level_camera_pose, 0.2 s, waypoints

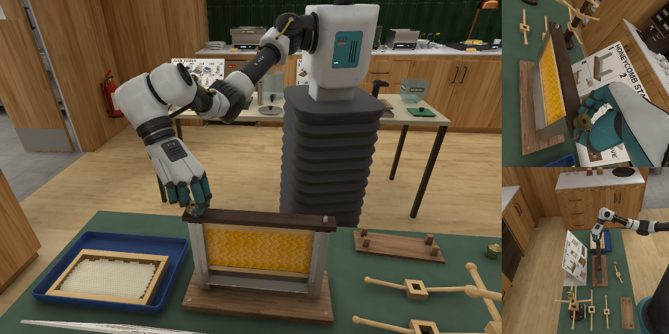R -121 347 453, 0 100 0, 70 0 -72, 22, tips 16 29 124, 23 65 125, 6 66 124, -10 40 63, -21 39 57. Base. Camera 599, -1 50 87, 100 2 0
R470587363500600500570500428022t500500500i500500500m500500500r500500500l500500500 B500500500

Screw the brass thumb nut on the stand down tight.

R470587364500600500539500408007t500517494i499494498m500493497r500500498l500500499
